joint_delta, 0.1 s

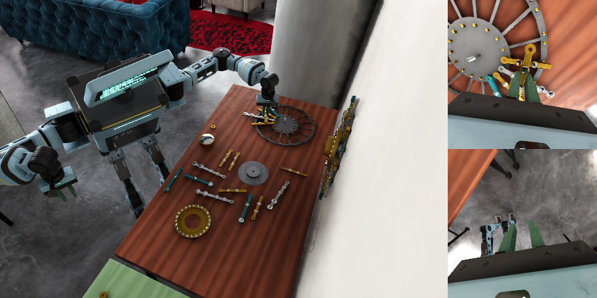R joints 139 78 -81 131 -70 106 -124, 356 -344 198, 1 0 -100, 0 -100 0, 26. L joints 112 107 -82 95 93 -88 -46, 309 666 74, 1 -1 -100, -57 -82 0, 11. Torso joints 343. Base. Camera 1177 -197 1120, -56 38 -74, 56 83 0

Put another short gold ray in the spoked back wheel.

L484486506387501504421489
